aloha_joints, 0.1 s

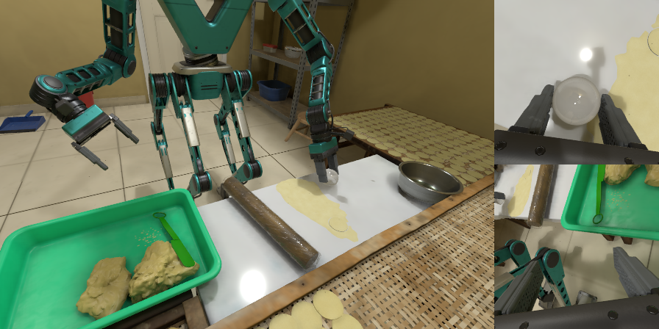R joints -28 6 39 108 69 -85 125, 259 -327 153, 47 56 -68, 43 -82 -38, 94. L joints 26 41 -66 80 16 -49 -109, 462 282 41, 46 11 -88, 24 -97 0, 60. Torso joints 22. Camera 872 -286 485, -72 42 -55, 46 88 7
[0.451, 0.712, -1.148, 1.396, 0.279, -0.847, -1.894, 0.64, -0.488, 0.110, 0.688, 1.888, 1.202, -1.491, 2.177, 1.00, 0.022]

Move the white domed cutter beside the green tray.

[0.484, 0.767, -1.142, 1.566, 0.320, -0.971, -1.907, 0.53, -0.487, 0.110, 0.688, 1.888, 1.202, -1.491, 2.177, 1.00, 0.022]
